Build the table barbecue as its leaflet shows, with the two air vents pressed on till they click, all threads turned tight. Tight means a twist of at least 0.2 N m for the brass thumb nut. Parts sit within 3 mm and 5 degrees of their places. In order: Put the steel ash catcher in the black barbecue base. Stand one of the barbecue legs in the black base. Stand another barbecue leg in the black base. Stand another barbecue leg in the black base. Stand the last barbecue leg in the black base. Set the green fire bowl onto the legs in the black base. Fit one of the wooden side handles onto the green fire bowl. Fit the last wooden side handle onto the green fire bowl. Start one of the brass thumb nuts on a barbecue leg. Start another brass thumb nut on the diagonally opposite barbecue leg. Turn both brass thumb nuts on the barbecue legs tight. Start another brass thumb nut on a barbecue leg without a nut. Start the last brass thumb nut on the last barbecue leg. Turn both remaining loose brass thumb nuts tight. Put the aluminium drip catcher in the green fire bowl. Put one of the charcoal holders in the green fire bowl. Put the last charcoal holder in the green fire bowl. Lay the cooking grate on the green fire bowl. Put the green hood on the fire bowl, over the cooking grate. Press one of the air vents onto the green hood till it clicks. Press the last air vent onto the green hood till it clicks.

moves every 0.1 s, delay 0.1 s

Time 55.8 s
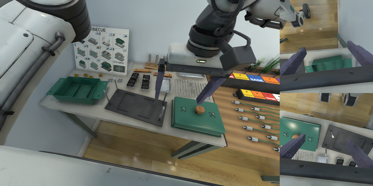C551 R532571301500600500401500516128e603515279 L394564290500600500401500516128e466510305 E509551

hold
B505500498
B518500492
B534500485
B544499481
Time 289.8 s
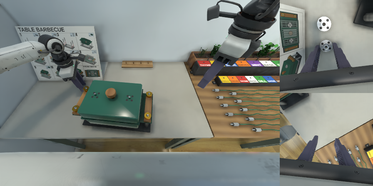C555 R562574316500600500564500577052e621508269 L415621345500600500526500403040e381542278 E500555

L500505500
Le501497502
hold
hold
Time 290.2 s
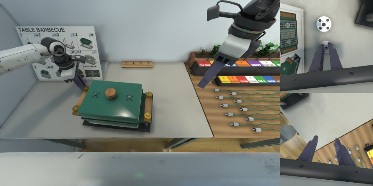C555 R562574316500600500564500577052e621508269 L415623345500600500526500403016e382543279 E500555

hold
hold
L501484499500499500500
L504467497500497500500
L511453490500492500500
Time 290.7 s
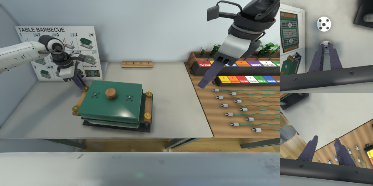C555 R562574316500600500564500577052e621508269 L415619344500600500527500404016e381541278 E500555

L518449482500486500500
L524450477500481500500
L529455472499477500500
L533459469498474500500
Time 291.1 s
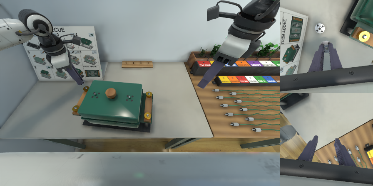C555 R562574316500600500564500577052e621508269 L424597337500600501548501412016e379534276 E500555

L535462467499472500500e503482502
L537465465499470500500
L539469462499469499500
R499499500 L541474461499468499500
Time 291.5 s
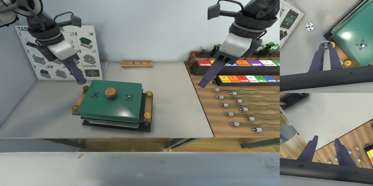C555 R562573316500600500564500577052e621508269 L439580322499600501581501441016e380526276 E500555

L540480462499469499500
R500500500 L534493469498474499500
L524504477498481499500
L513506488499490499500
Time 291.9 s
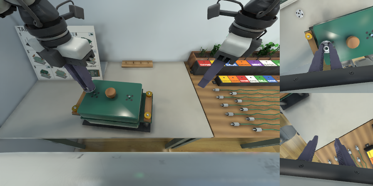C555 R562573316500600500564500577052e621508269 L454574307500600500598500479016e384521281 E500555

hold
hold
hold
L500505501500499500500
L500511501
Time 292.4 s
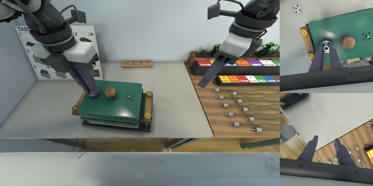C555 R562573316500600500564500577052e621508269 L456576305500600500599500484016e386521282 E500555

L500513501
L500512501
L500507500
hold
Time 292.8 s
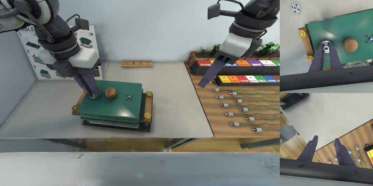C555 R562573316500600500564500577052e621508269 L456581306500600499599500485016e385523282 E500555

hold
L500507500
L500512500
L500517500500500500500
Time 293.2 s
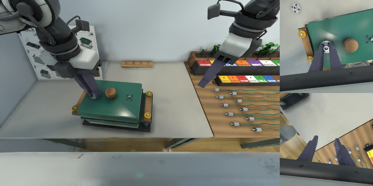C555 R562573316500600500564500577052e621508269 L456581306500600500599500485016e385523282 E500555

L500521500
hold
hold
hold
hold
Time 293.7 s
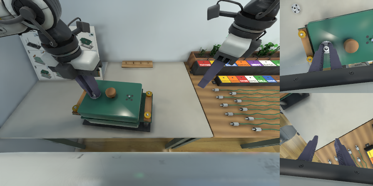C555 R562574316500600500564500577052e621508270 L456582306500600501599500485016e385524283 E500555

L500509500
L500500500
L500498500
L500497500
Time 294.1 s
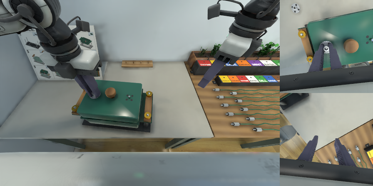C555 R562573316500600500564500577052e621508269 L456581306500600500599500485016e385523282 E500555

hold
hold
L500500500
L500501500500500499514
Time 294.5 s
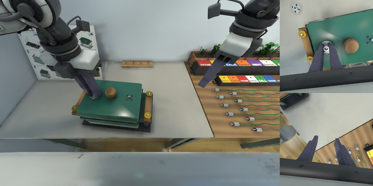C555 R562573316500600500564500577052e621508269 L456581306500600500599500485016e386523282 E500555

hold
hold
hold
L500498500
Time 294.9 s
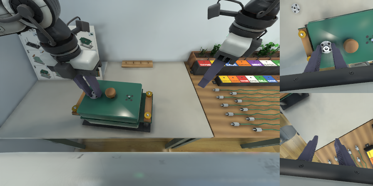C555 R562573316500600500564500577052e621508269 L456581306500600500599500485030e385524282 E500555

L499486503500502500500e501489499
L495475509500507500500e502487499
L485479525500520500500
L475490542500532500510
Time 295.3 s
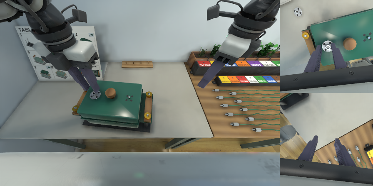C555 R562574316500600500564500577052e621508269 L454575309501600500597500476030e385521282 E500555

L470501550500538501500
L470511551500540501500
L472522548501538500500
L474532545501535500500
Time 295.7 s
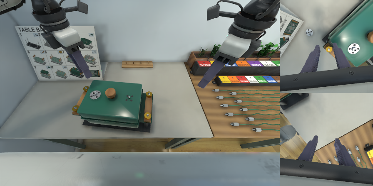C555 R562574316500600500564500577052e621508269 L442576330500600499569499428040e386524283 E500555

L478542539501530501500
L482549532501525501500e506516507
L487555522501518500500
L491556515502512500500
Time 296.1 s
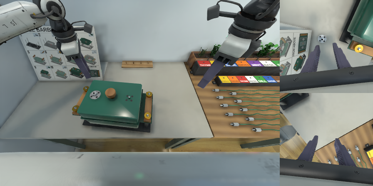C555 R562574316500600500564500577052e621508269 L433595345500600499534499406040e388532286 E500555

L495550508502507500500
L499538504501503500500
L500521501
hold
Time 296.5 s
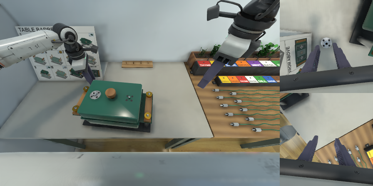C555 R562574316500600500564500577052e621508269 L431614348500600499526499403040e389540286 E500555

L500500500
hold
L501501500
L501510500
L501519499
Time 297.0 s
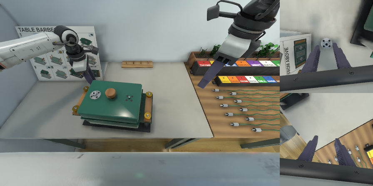C555 R562574316500600500564500577052e621508269 L431615349500600500526500403040e389541286 E500555

L501520499
L501515500500500500460
L500508500
L500504500
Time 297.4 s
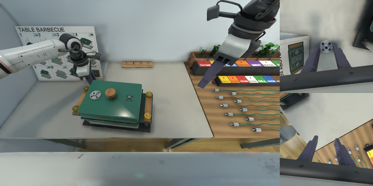C555 R562574316500600500564500577052e621508269 L432622348500600500526500403040e390544287 E500555

hold
hold
hold
hold
